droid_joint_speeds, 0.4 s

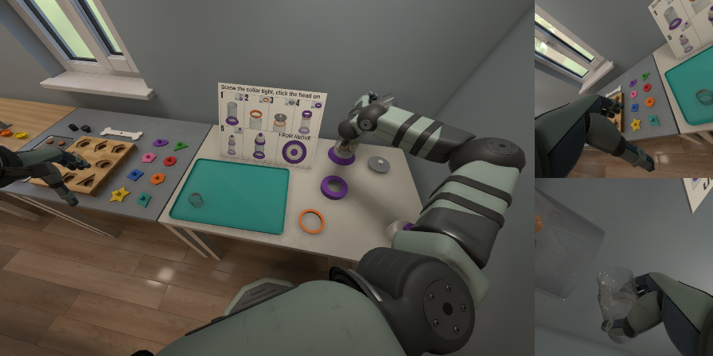R joints 115 70 59 98 47 79 -102, 528 -584 241, -6 -97 -25, 95 -13 27, 49, tips 13 8 104, 17 69 105, 3 70 105, -10 68 102. L joints 161 54 47 118 69 -11 -31, 462 278 299, 0 -1 -100, -100 0 0, 81, tips 13 10 103, 18 -89 104, 3 -89 105, -11 -90 102. Torso joints 669. Base. Head -20 54. Camera 122 -26 612, 55 -20 -81, -34 -94 0

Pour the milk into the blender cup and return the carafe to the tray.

[0.00, 0.00, 0.00, 0.00, 0.00, 0.00, 0.00, 0.58, 0.000, 0.000, 0.000, 0.000, 0.000, 0.000, 0.000, 0.000, 0.000, 0.000, 0.000, 0.000, 0.00, 0.00, 0.00, 0.00, 0.00, 0.00, 0.00, 0.00, 0.000, 0.000, 0.000, 0.000, 0.000, 0.000, 0.000, 0.000, 0.000, 0.000, 0.000, 0.000, 0.000, 0.000, 0.000, 0.000, 0.00, 0.00]
